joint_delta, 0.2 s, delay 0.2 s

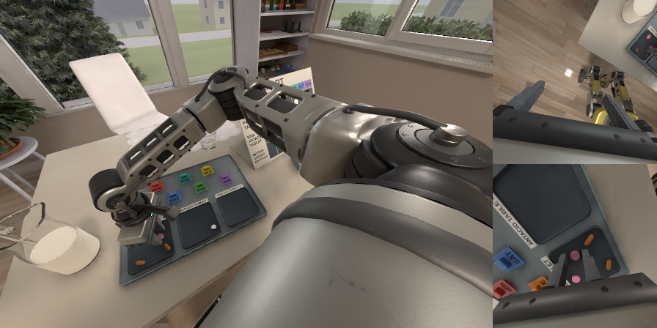R joints 87 18 -111 100 -97 69 33, 388 -29 780, 0 0 -100, -77 63 0, 28. L joints 35 127 -4 129 136 -96 28, 221 337 1107, 0 0 -100, 0 -100 0, 110. Torso joints 360. Base. Head -48 46. Camera 94 -60 1234, 47 -52 -72, -74 -67 0

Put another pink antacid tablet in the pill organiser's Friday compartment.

R493498496494494495500494 B500500500
